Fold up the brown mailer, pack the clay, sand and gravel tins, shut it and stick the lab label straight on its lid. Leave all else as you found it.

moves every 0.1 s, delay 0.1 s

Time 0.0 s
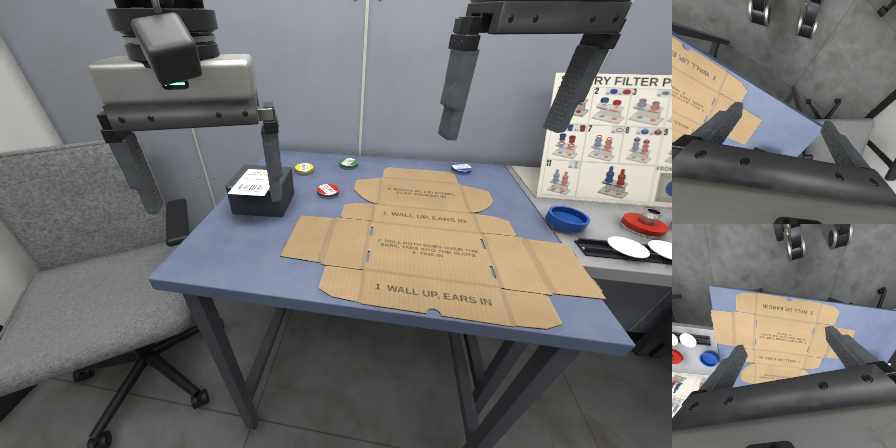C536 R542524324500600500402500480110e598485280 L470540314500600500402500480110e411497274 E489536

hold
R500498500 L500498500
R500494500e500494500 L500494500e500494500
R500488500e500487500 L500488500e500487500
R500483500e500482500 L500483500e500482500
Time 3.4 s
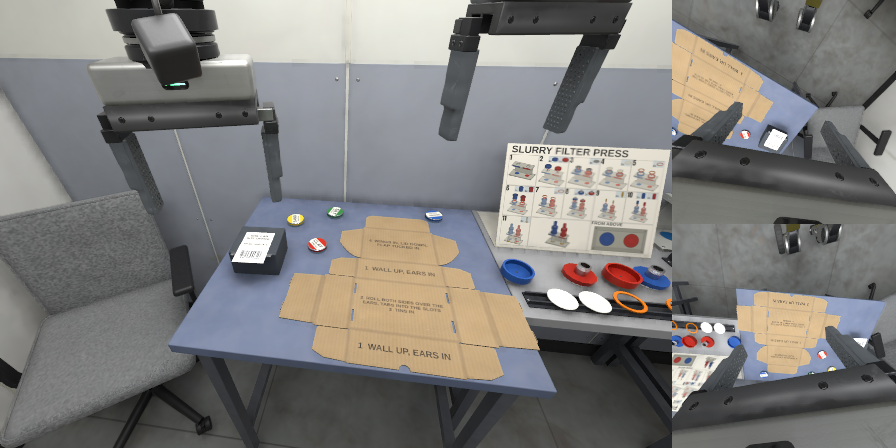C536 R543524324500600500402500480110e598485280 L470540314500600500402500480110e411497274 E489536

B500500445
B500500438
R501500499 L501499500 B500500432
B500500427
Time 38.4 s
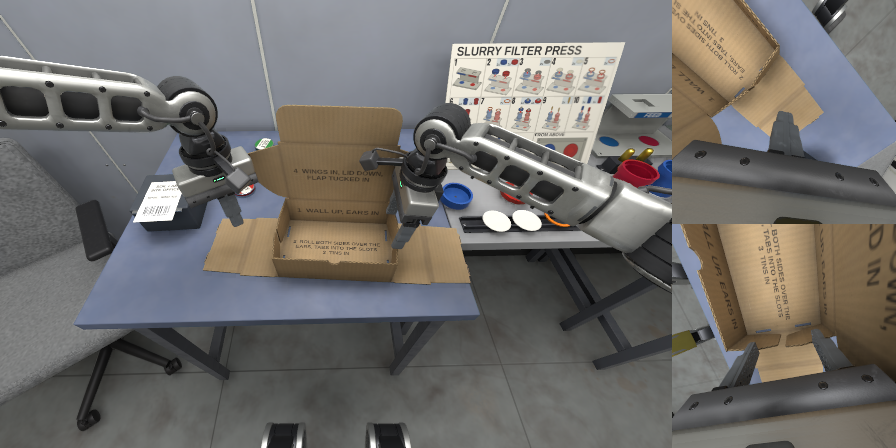C552 R529612336486599499498501600074e593562292 L450605335502600493411499455000e401523294 E500552

L461526513503527506500e495508497
L463531511503528506500e494511496
L466531509503526505500e495512497
L480520505502516503500
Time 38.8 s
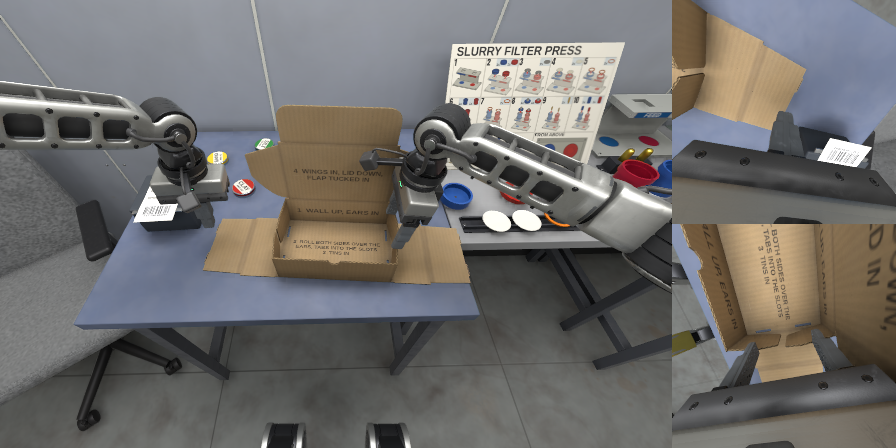C552 R529612336486599499498501600074e593562292 L433617340491600499401491494000e398527292 E500552

L494507502
L500501502
hold
L501504502
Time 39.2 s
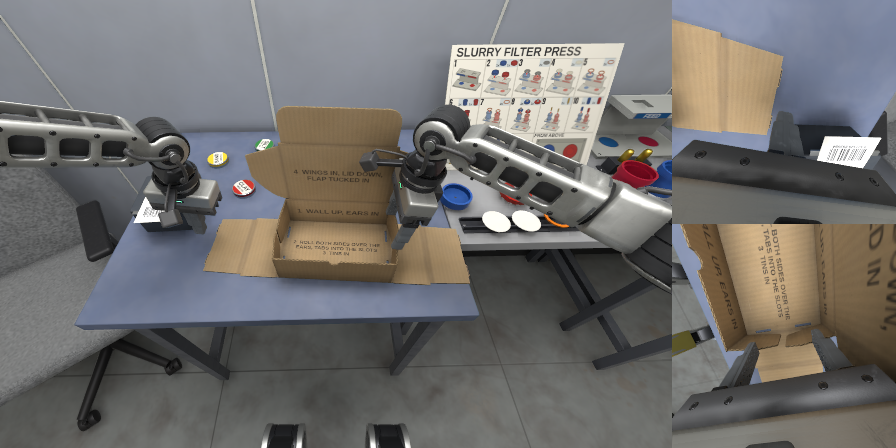C552 R529612336486599499498501600074e593562292 L429620340490599501401490503000e398528292 E500552

L502520504499500500500
L503535506499501500500
L503529505
L504513502
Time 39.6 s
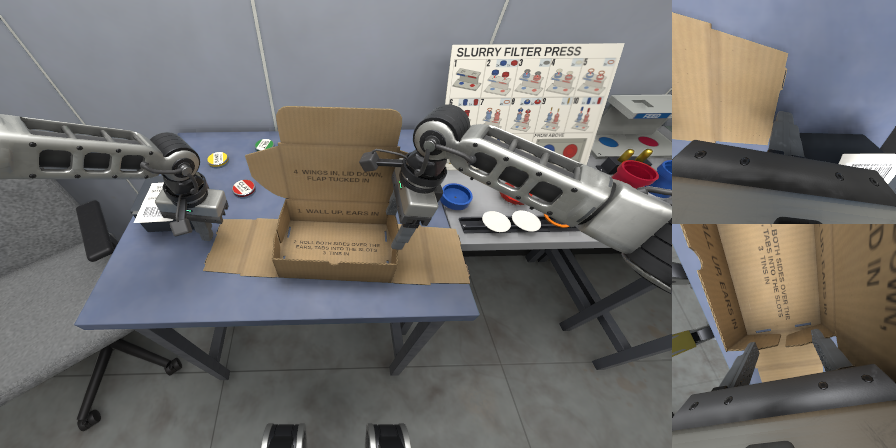C552 R529612336486599499498501600074e593562292 L430629341490599500401490504000e401532294 E500552

L506503501
L508503501
L507502501
L506500501499500497500
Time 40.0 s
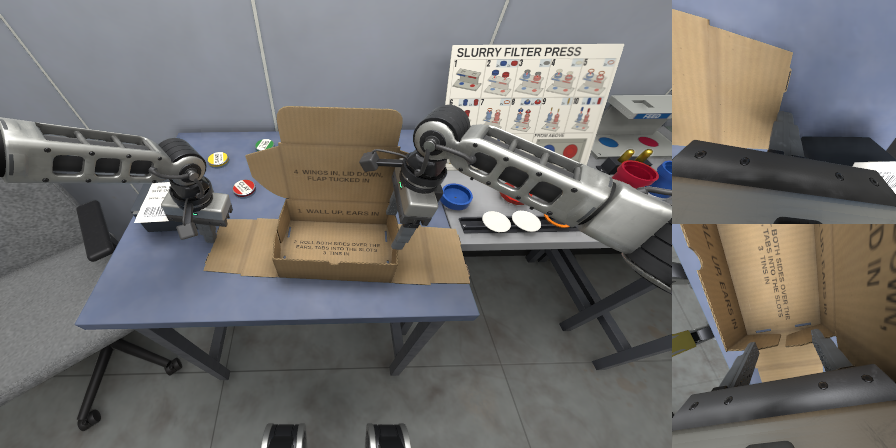C552 R529613336486599499498501600074e593562292 L431630342489599500401489504000e402534295 E500552

L506493500498500485500
L507485500498500471500
L509481501498500464500
L512480501498500465500
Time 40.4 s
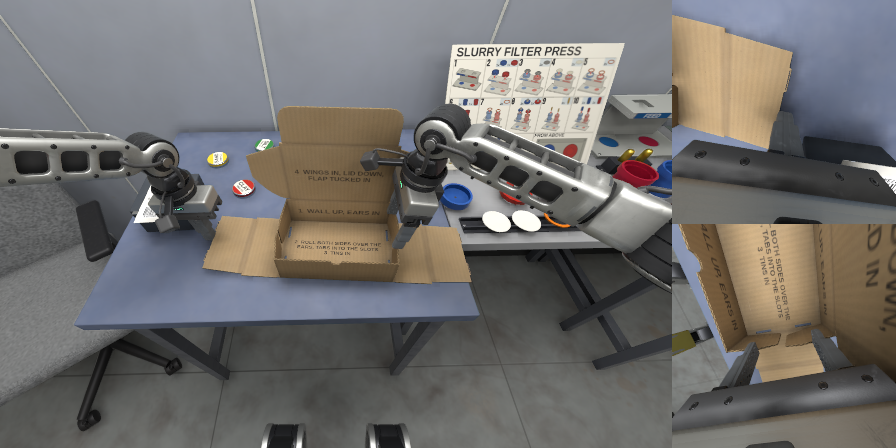C552 R530612337486599499499501600074e593562292 L433625341522597498403522503000e393536286 E500552

L514479502499501473500e485517480
L516480501500501482500e490523483
L515481501500500487500e494528485
L520477500499500490500e497518490
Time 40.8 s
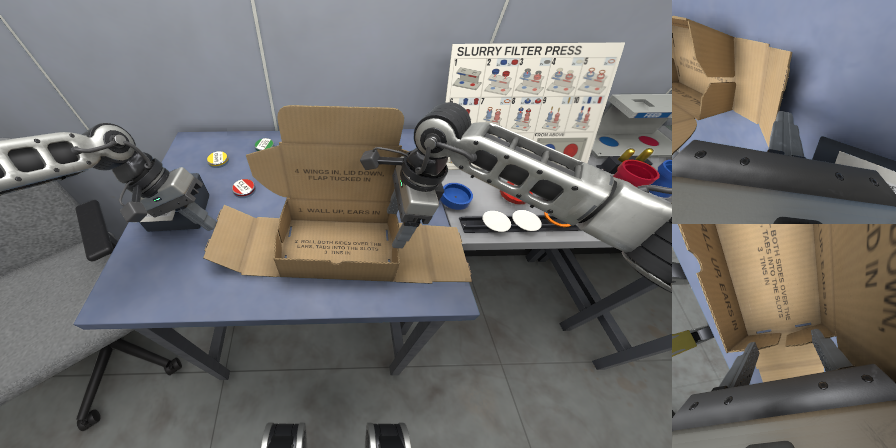C552 R530612337486599499499501600074e593562292 L437616341550587498414550504000e388545279 E500552

L526474500499500493500
L524489500500500496500
L515508501500500498525
R500516498 L514505500501499498500
